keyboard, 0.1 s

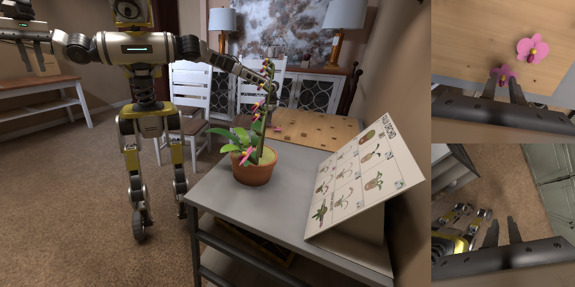R -531 78 631, 4 99 -14, -70 -7 -71, 19. L 316 447 1127, 0 100 0, -48 0 -87, 26. Base. Camera 1244, 0 46 89, 100 0 0

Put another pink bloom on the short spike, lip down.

L> x26
